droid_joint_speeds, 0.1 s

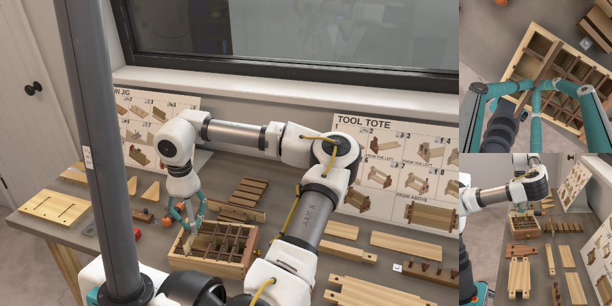R joints 114 10 -85 105 -76 93 -6, 379 115 101, 2 1 -100, 21 -98 -1, 1, tips 0 -9 199, 4 4 199, -5 4 199. Torso joints 219. Base. Camera -216 -365 831, 73 41 -55, 44 -89 -9

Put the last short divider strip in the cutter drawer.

[-0.03, 0.01, -0.02, 0.01, -0.03, -0.02, 0.00, 1.00, 0.000, 0.000, 0.000, 0.000, 0.000, 0.000, 0.000, 0.000, 0.000, 0.000, 0.000, 0.000, 0.00]
